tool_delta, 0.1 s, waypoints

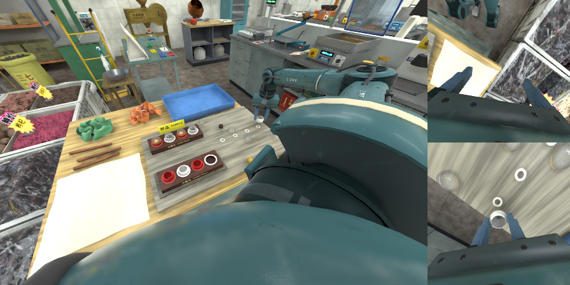R 237 445 589, 1 100 -1, -99 1 17, 37. L -392 259 -50, 0 100 0, -68 0 -73, 110. Base. Head -47 47. Camera 504, 0 73 68, 100 0 0

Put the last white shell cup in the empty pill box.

R512508487500500500498 L500500500 B500500500
